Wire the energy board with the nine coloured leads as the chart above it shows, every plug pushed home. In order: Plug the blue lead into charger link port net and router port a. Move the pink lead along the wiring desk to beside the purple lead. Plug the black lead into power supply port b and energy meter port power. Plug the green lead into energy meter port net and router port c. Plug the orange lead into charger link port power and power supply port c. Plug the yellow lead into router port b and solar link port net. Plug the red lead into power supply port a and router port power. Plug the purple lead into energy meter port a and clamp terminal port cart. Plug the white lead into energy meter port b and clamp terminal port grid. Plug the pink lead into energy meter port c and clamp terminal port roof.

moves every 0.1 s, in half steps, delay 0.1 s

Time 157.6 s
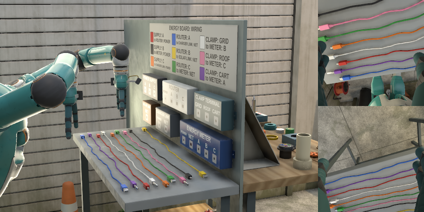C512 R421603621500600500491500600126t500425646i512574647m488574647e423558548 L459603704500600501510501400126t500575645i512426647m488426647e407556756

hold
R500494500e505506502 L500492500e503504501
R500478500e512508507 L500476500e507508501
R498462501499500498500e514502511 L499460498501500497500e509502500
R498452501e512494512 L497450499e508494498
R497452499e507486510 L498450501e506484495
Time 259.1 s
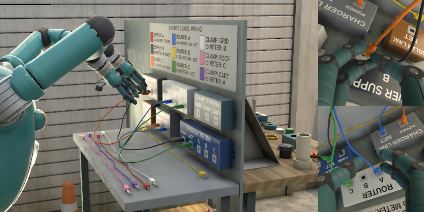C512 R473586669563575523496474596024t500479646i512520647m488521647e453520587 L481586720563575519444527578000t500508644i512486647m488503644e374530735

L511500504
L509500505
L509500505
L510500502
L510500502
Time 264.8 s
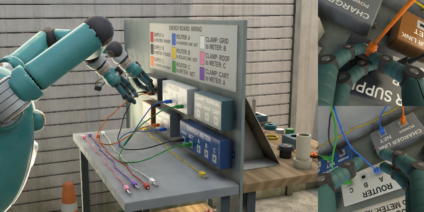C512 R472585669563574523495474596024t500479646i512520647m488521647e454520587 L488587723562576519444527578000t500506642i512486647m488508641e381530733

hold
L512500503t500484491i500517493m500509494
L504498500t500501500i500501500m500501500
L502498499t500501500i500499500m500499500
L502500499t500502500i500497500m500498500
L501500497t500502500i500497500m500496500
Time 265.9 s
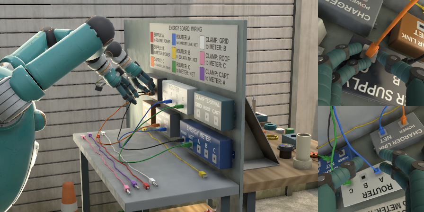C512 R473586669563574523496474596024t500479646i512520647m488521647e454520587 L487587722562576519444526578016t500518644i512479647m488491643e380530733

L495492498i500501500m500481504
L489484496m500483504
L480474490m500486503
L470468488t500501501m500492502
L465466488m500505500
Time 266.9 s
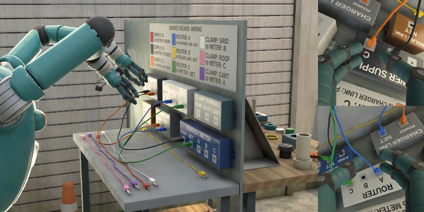C512 R473586669563575523496474596024t500479646i512520647m488521647e454520587 L478577718563576519444526578025t500521646i512480647m488479647e372527734

hold
hold
R502502481i500499500m500499500 L485502496498504496500t500508500i500493500m500493500
R507504459 L464502490499510494500t500516500i500484500m500484500
R509506431e515488439 L437500484501518488500t500523500i500477500m500477500
R512508410e518488421 L420502481499526483500
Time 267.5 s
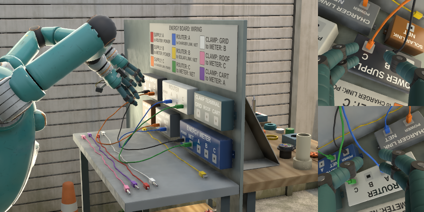C512 R474586663562575523495474596023t500479646i512519647m488520647e455519583 L473577717566573516449528581044t500532646i512470647m488470647e367529736

R514510398e519490405 L423516488498528481500t500510499
R515512393e516498399 L441532502499528483500
R518512394e510502396 L470554521499530483500
R520516397e506510397 L494570538499530483500
R521514419e502512417 L506564539499524485500
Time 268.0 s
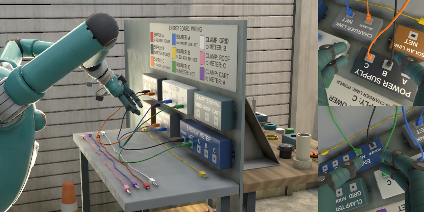C512 R478590634562574524495473596023t500479646i512519647m488520647e459518557 L458586717579561495478536591072t500545645i512456647m488456647e341541742

R522514439e501516437 L507552534498518487500
R521516450e499514447 L507548530499516489500
R520516453 L507544528500514491500
R519512460 L507532523501512493500
R517512465 L507528519502510495500
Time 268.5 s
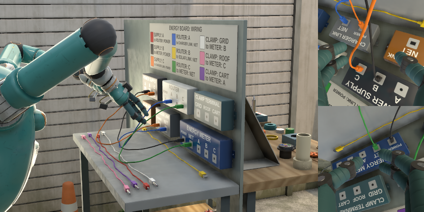C512 R483593618562575524495473596023t500479646i512519647m488520647e459522538 L460599726583552481497538592072t500545645i512456647m488456647e340545743

R517512470 L508526516502508495500
R517512470 L507526514499508494500
R517512470 L507526514499508494500
R520512468 L508526516500506496500
R525516464499500498500 L513528514501504497500
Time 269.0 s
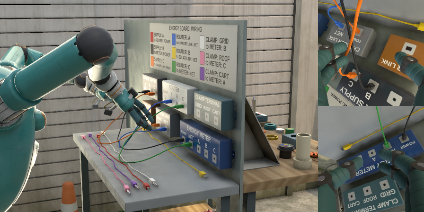C512 R488597610562575524495473596023t500479646i512519647m488520647e458526528 L462607730584548475505538592072t500545645i512456647m488456647e343548744

R528518460498498496500e488516461 L515532513501504497500
R528518460497496495500e486514462 L515532513
R538520464493492490500 L518538514
R555528467488486484500e496512487 L527544516e524552509
R568534470486482480500e500528478 L525546515500500500500
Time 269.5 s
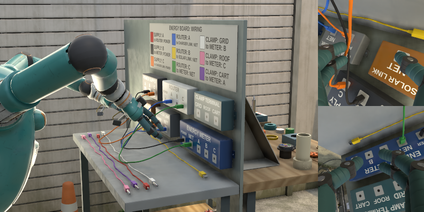C512 R497602599566572524489478597023t500479646i512519647m488520647e456531517 L466616734584547474508537592072t500545645i512456647m488455647e348557746

R570530475484480476500 L517532512
R569532478483480477500 L512516506m500500499
R567534482484480476500
R562540486490484483500
R553548490493490490500
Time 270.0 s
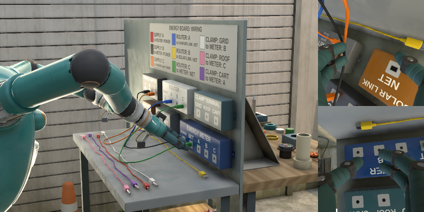C512 R516612593575561527468496595023t500479646i512519647m488520647e457539514 L470622736584547473508538592072t500545645i512456647m488455646e352566747

R547552496 Lm500501500
R541554498499500498500
R533546500e520520524
R522534500 Lm500501501
R513518500
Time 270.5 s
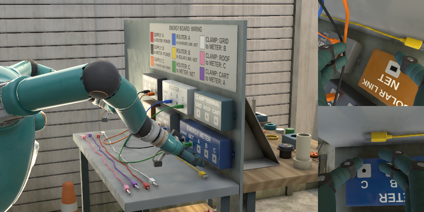C512 R528625592576559528465500594023t500479646i512519647m488520647e463546519 L470622736584547474508537592072t500545645i512456647m488456646e351565747

R504506500
hold
hold
R508502503 L507508506
R517502507 L515512513
R526506512 L521516517500502500500e518532500
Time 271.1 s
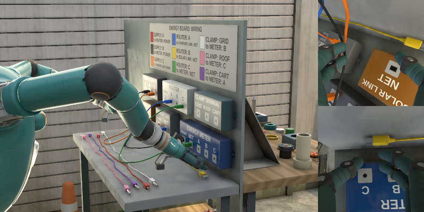C512 R529626592576559528466500594023t500479646i512519647m488520647e464548520 L470623737584547474508537592072t500545645i512456647m488456647e352566747

R528508513 L526518517e520538499
R521512508500498500500 L525518515e521530499
R512512503 L522512509i500500499e521522499
R511512499m500502501 L521510508e514520498
R511512499 L520514506e514520498
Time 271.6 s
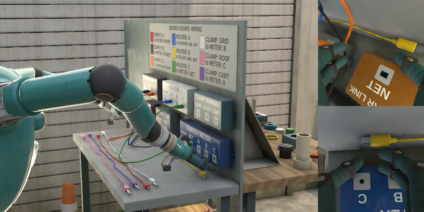C512 R534629595575559529464500593022t500479646i512519647m488517645e466549523 L476626741584547473509538592072t500545645i512455647m488456647e357574747

Rm500504502 L513514505e510516498
R504504500 L505510502m500500499e504512498
L501508502
Rm500504502 Li500502501
Rm500505502 Lt500502501
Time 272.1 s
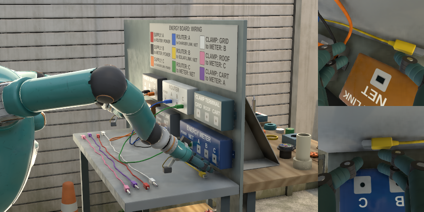C512 R534630594576559529464499593022t500479646i512519646m488517646e466550524 L479628742584546473509537592071t500544645i512455646m488456646e359578747

Ri500501501 Lm500500501
Rm500506503 Lt500503501
R502504499 L499506498i500502500
R497504499i500501500 L496506497t500504500
R489504496i500501500m500506502 L489506496i500502500e487506502
R479504492 L481506493e479506501
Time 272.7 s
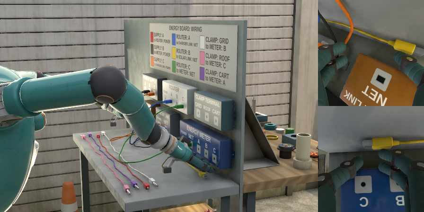C512 R534630594576558529465499594024t500479646i512519647m488520648e466550523 L478628741585546473509537593072t500545646i512455647m488456647e359577747

R471504490m500500499 L475506490i500502500e479500501
R470504488m500497499 L472506489i500501500e474496501
R472500489m500496499 L472508489i500499500e474496501
R475496490m500497499 L472508489e474496501
R483486493 L470508488e471496500
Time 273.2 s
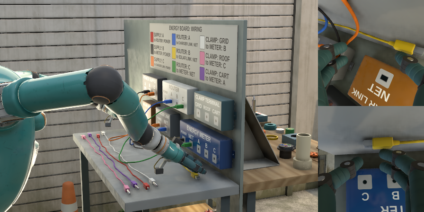C512 R527629592576559529465499594024t500479646i512520647m488520647e464550520 L472628739585546474509536593073t500546646i512457647m488456647e353577747

R489478496i500499500 L470506488e473498499
R484480494 L472504489e478496500
R477488493 L478498491t500502500e478492500
R484496494 L483490493t500501499
L487482495t500501499
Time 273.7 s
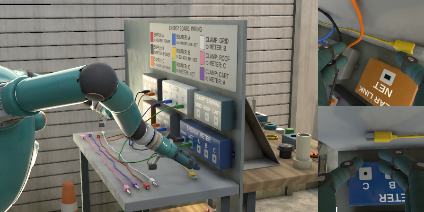C512 R522625590576559529465500594023t500479646i512519647m488519647e461547516 L465628737584547473509537593074t500547646i512456647m488456647e346576747

L484482494t500499500
L480488492e479490499
R500500500 L486494493t500498501e484500499
Lt500499500
hold
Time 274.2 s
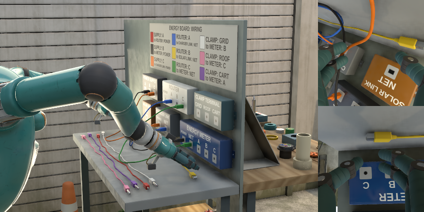C512 R522625590576559529465500594023t500479646i512519647m488519647e461547515 L462624735584547473509537592073t500546646i512456647m488456647e342573747

hold
hold
Le497510499
Le490524498
Le492534497
Le489538496
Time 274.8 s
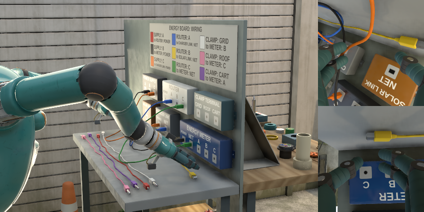C512 R522625590576559529465500594023t500479646i512519647m488519647e461547515 L462624735584546473509537592073t500546645i512456647m488456647e341575747

Le491538495
Le492548493
L501500497e496552491
L501500497501502502500e497556488
Le499562485
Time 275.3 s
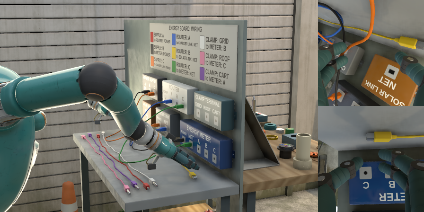C512 R522625590576559529465500594023t500479646i512519647m488519647e461547515 L462624735584547473509538592073t500546645i512456647m488456647e339587745

L500500500500500500500e499566480
Le504568476
Le509570472
R500500500500504500500t500499500i500502500m500502500 L499492498t500492500i500508500m500508500e509550478
R499502503502508499500 L496476497t500488500i500512500m500511500e502514495
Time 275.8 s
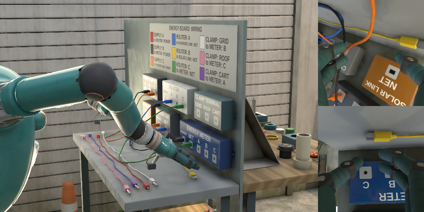C512 R522625590576559529465500594023t500479646i512519647m488519647e461547515 L462624735584547473509537592073t500546645i512456647m488456647e340605739

R498500505504516500500t500499500 L489450496t500488500i500512500m500512500
R496502506505524502500 L484424494t500488500i500512500m500512500
R498500510508530503500 L480412492500498500500t500488500i500512500m500513500
R499502512508534503500 L480418492498494501500t500498500i500502500m500502500
R498500510508536503500e522502547 L484432494499486503500t500489497i500509498m500509498
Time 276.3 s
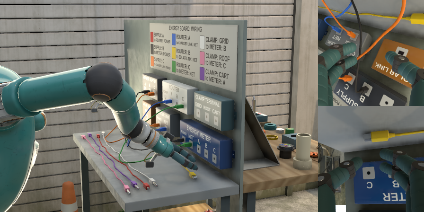C512 R522625591579559517482495598026t500478646i512521647m488521647e464548521 L458609734584547474508537592039t500529646i512472647m488472647e338600741

R498500510510534502500e520500550 L488452499497476504500t500496500i500504500m500505500
R498500510509534500500 L491468500495468504500t500490498i500508498m500509498
R498500510508534503500 L493474499495466504500t500478491i500518494m500518493
R498504510508534503500 L493478499494466505500t500497499i500503499m500504499
R501500511508534503500 L494476501494464505500t500507503i500496502m500495502
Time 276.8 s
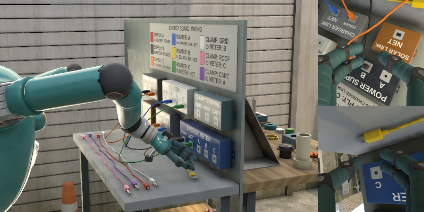C512 R521626593580560495515487598026t500478646i512521647m488521647e470550534 L455596734587550493485540591014t500515643i512483645m488484645e334588744

R498500510508534503500 L494476501495464504500m500490504
R498500510508534503500 L494476501495464504500
R500502509508534503500 L494476501494464505500
R500500509509532500500 L494474501494464505500
R498500510509532500500e506506539 L494478501495464504500
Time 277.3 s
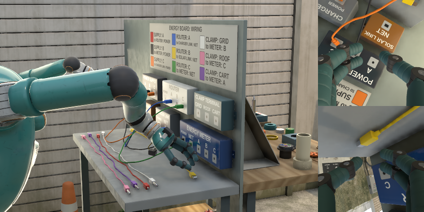C512 R521626595573563474546481587026t500478646i512521647m488521647e473553545 L453589734582554519454542578025t500522645i512480646m488480647e338580746

R498500510508534503500e505506542 L496484502496464506500
R500500509508534503500e504510540 L499496503494464507500
R502500510508534503500 L504508503495464504500
R500502509508534503500 L507518501495466504500
R498502510508534503500 L507522501495466504500e566514495
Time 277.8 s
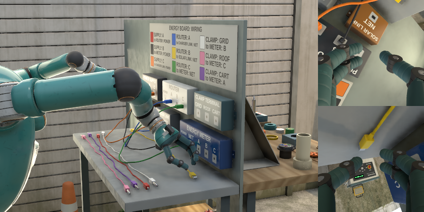C512 R521626598561567457572476565026t500478646i512521647m488521647e474555556 L453586735569559543429543556025t500522645i512480646m488479647e352575747

R500500509510532502500 L507524501495464504500e569514491
R500500509509532500500 L509524500495464504500
R501500506507534501500 L509524500494466507500
R502500508508532503500 L509524500494466507500e561504484
R501500506507526501500 L509524500495464504500e555490485
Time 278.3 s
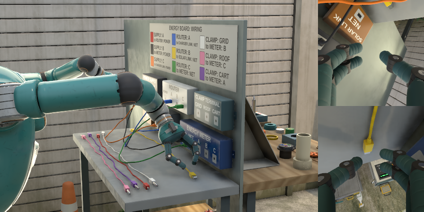C512 R520626600544571446589473537026t500478646i512521647m488521647e474560564 L454593736548564559413541527025t500522645i512480646m488479647e371580745

R500500504504518500500 L508522503495464504500e550486485
R499502503503512501500 L507524501496466506500e545472487
L509524500495466504500e540452487
L508524503495464504500e540444486
L508522503494464505500e542448480
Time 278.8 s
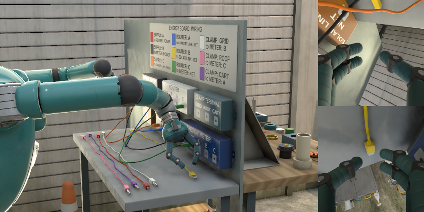C512 R520626601534574442594473521026t500478646i512521647m488521647e474561568 L456600736523569569407537495025t500522645i512480646m488479647e384573741

L508526503494466505500e541462478
L511524504495466504500e542468476
L509526505494466505500e542478476
L510522502494466505500e539482475
L510524502495466504500e540490472
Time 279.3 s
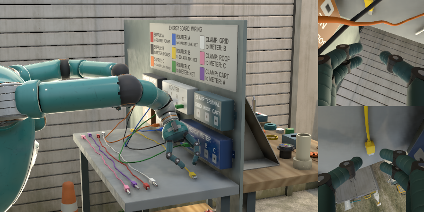C512 R520626601534574442594473521026t500478646i512521647m488521647e474561568 L458607737496572569413531462025t500522645i512480646m488479647e395563735

R500498500 L511526504497470504500e535492472
L516536506497476504500e534498473
L527544509496486502500e534500473
L532552511498494501500e533498471
L534552510e533502471
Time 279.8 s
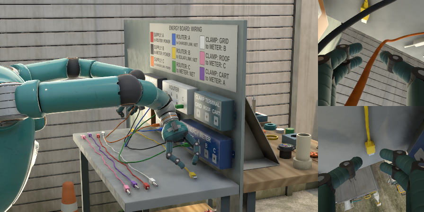C512 R520627601534574442594473521026t500478646i512521647m488521647e474561568 L462616739476574563424526440025t500522645i512480646m488479647e406561727

L530546508i500499500e526514476
L523538507
L515520508
L507512506
hold
